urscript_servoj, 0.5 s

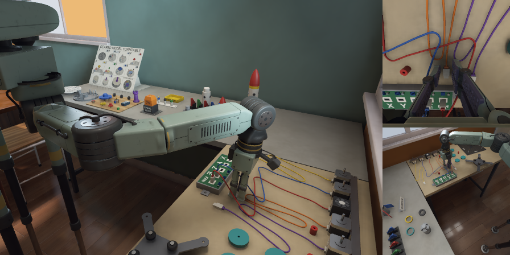R joints 41 96 -89 75 -81 95 55, 818 -29 31, -7 3 -100, -35 -94 0, 24. Torso joints 604. Base. Camera 766 -619 502, -14 89 -43, 99 16 1
servoj([0.7198, 1.6714, -1.5585, 1.3124, -1.4080, 1.6522, 0.9540])
rq_move(204)
set_torso([0.604])
set_base([0.000, 0.000, 0.0000])

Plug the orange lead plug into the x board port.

servoj([0.7163, 1.6606, -1.5668, 1.3060, -1.4108, 1.6483, 0.9508])
set_base([0.000, 0.000, -0.0001])
